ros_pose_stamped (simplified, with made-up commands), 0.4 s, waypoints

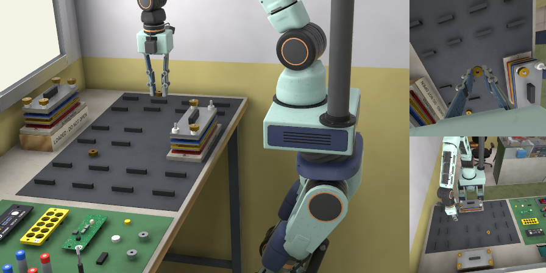R 486 -126 116, 1 0 -100, -100 -2 -1, 25. Base. Camera -194 1584 776, 27 -87 -41, -96 -28 -5
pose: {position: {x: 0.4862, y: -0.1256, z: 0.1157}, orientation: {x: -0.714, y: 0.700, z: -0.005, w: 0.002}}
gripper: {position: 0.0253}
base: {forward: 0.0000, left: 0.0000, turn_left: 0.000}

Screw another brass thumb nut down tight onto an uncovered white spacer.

pose: {position: {x: 0.3486, y: -0.0981, z: 0.1407}, orientation: {x: -0.714, y: 0.700, z: -0.002, w: 0.001}}
gripper: {position: 0.0169}
base: {forward: 0.0002, left: -0.0001, turn_left: 0.000}
